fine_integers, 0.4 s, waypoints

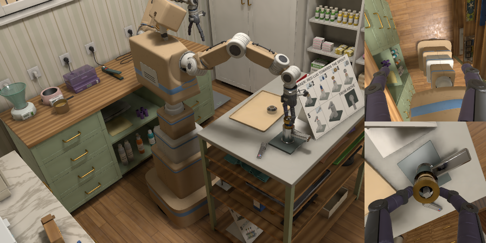R 209 -744 997, -1 0 -100, -46 -89 1, 39, tips 0 -27 145, 0 29 146. L 321 128 1147, 0 0 -100, 0 -100 0, 126, tips 0 75 146, 0 -74 147. Base. Camera -876 -1661 2035, 39 71 -58, 81 -56 -14
20899,-74391,99654,30463,-7378,-170,3932,0,-2682,14466,0,2910,14574,32149,12768,114736,-31410,-19,44,12610,0,7455,14602,0,-7400,14657,0,0,0

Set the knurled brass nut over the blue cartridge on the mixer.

20861,-74378,97983,30457,-7382,-145,2482,0,1603,12075,0,-3042,10378,32156,12781,114740,-31411,-21,36,12610,0,7455,14602,0,-7400,14657,-3,-1,-2
